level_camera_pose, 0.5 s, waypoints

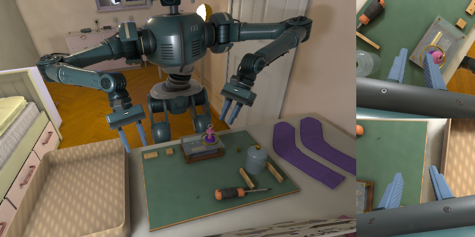R -161 407 481, 26 87 -42, -87 1 -50, 44. L 147 403 597, -43 85 -31, -59 0 81, 28. Base. Camera 590, -4 55 84, 100 7 0
R460602370526587458413501450044 L537601399457585469441500581028 B500500500

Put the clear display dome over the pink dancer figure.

L560606381482587454406499534028
